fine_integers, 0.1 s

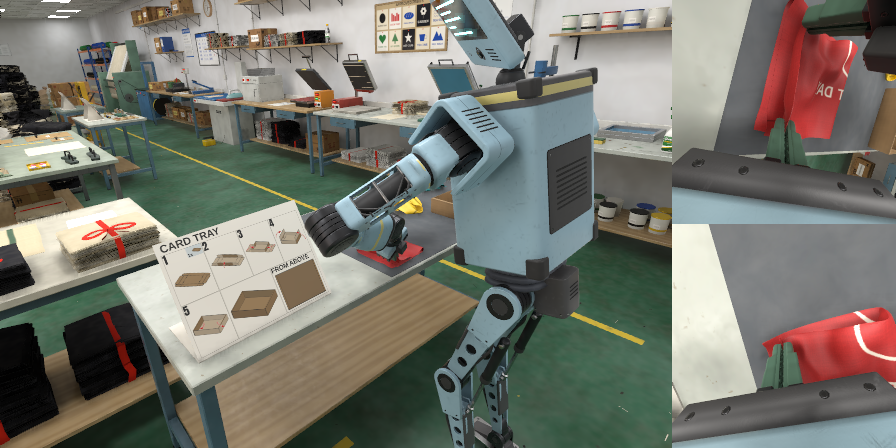R 429 144 830, 21 17 -96, 0 -98 -17, 2. L 286 150 834, 33 -48 -81, 6 -85 53, 2. Base. Camera -525 1045 1474, 72 -58 -40, -64 -76 -5
42921,14401,82966,-29518,211,-3107,215,28564,14959,83423,25650,1941,4108,237,0,0,0

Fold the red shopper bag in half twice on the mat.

43173,14127,82813,-29534,253,-3197,451,28353,14902,83242,25646,1943,4098,0,-1,-14,-2
